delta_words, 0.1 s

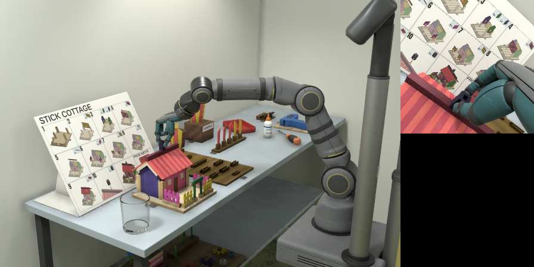R -113 497 1469, -14 99 -9, -80 -6 60, 1, tips 14 31 103, 13 51 105, 5 38 53. Base. Camera 653, 0 30 95, 100 0 0

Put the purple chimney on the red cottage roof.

R down 10 tipright 1 close 1t505536477i509462475m500500500 B500500500
